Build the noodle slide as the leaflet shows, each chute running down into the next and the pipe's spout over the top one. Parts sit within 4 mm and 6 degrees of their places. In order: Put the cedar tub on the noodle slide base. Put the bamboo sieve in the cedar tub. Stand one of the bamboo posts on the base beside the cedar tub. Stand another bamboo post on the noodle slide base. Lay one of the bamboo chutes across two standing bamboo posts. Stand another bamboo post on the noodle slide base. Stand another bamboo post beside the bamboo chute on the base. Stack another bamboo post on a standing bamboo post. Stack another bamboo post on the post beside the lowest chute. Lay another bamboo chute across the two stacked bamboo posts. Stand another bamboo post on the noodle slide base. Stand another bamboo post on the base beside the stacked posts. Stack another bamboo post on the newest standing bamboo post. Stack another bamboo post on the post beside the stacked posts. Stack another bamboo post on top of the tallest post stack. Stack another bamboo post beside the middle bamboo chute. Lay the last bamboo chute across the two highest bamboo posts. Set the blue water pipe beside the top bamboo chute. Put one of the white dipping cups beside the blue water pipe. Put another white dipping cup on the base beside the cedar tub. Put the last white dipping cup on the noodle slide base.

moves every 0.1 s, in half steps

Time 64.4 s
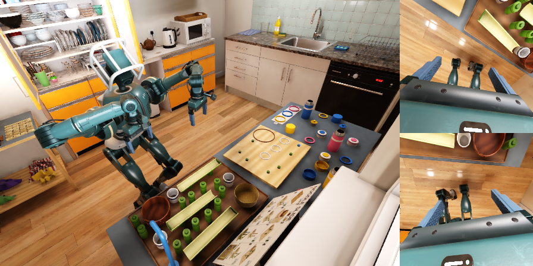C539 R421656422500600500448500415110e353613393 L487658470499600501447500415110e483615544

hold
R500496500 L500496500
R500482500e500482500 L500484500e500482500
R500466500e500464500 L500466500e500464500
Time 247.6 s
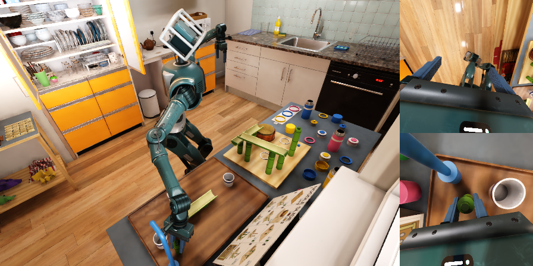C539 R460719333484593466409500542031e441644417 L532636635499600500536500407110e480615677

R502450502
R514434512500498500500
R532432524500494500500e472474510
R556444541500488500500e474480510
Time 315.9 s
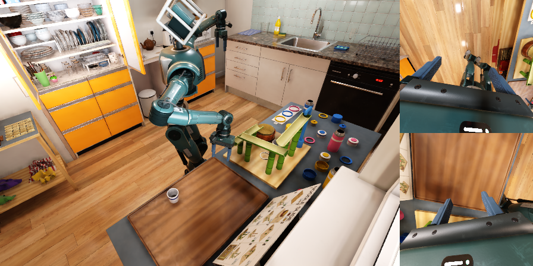C539 R512688426489597478410500543068e454607411 L532615635499600500536500407110e479594677

hold
R480502490500508500500
R458506479498518502505
R434514467494528504500
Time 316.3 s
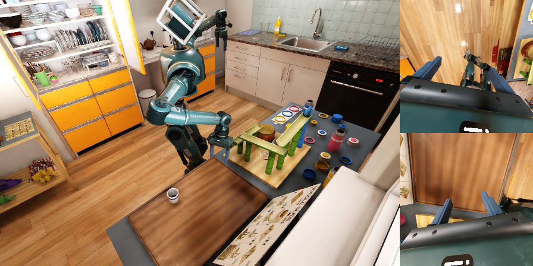C539 R508689423488597478413500549072e450606412 L532615635499600500536500407110e479593677

R418522461494532504500e444490521
R409526455494536506500e438490525
R409526455494538506500e442488525
R407526455494538506500
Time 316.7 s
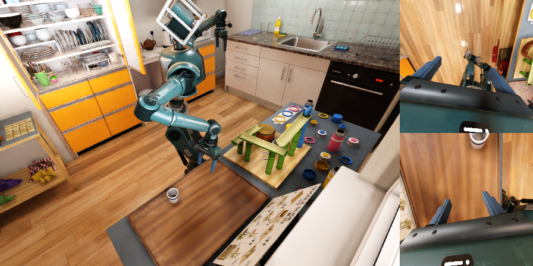C539 R490694415478595478428500569073e438603417 L532615635499600500536500407110e479594677

R407524455494538506500
R407526457494538508500e462490522
R409526457496538508500e468496520
R409526457496538508500e472496518
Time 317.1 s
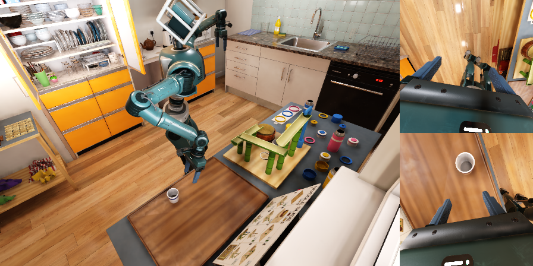C539 R471699405468593482449500586073e430601421 L532614635499600500536500407110e479593677

R409526457496538508500e476496516
R414526461496534508500e482504512
R424530465498530506500e490508506
R446538475498522504500e504518496
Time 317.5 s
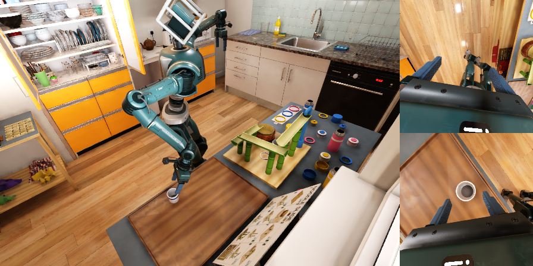C539 R452705397459591489473500596073e426601424 L532615635499600500536500407110e479593677

R470542486498514504500e514522488
R490530494e512518490
hold
hold
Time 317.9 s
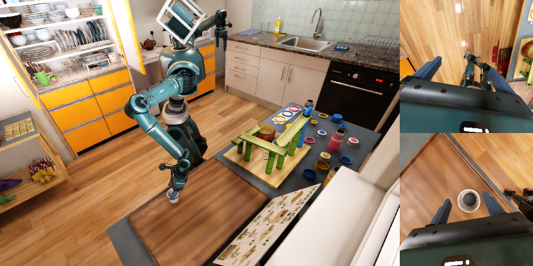C539 R448711395457590490479500598073e428605422 L532615635499600500536500407110e479593677

hold
R498514502
R498530504
R500538502
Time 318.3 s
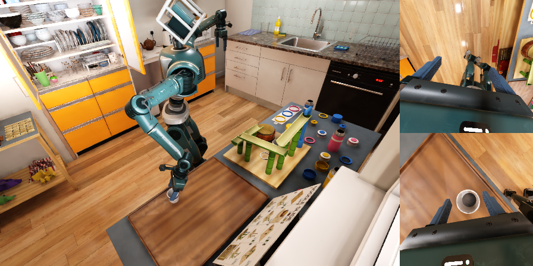C539 R448713395457590490479500598073e429606421 L532615635499600500536500407110e479593677

R500536500
R500526500
R502514500e504512498
hold
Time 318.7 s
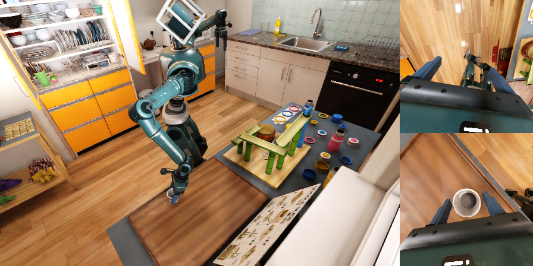C539 R448720395457590490478500598073e432609420 L532615635499600500536500407110e479593677

hold
hold
R500500500502500500476
hold
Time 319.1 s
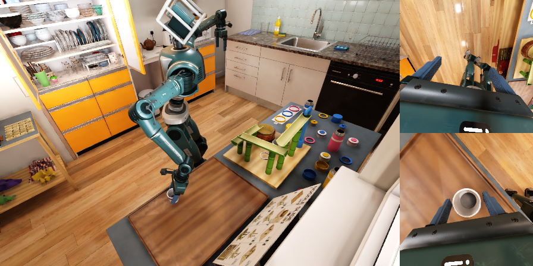C539 R448720395457590491479500598068e432609420 L532615635499600500536500407110e479593677

R500500500
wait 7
R498500500
hold
hold
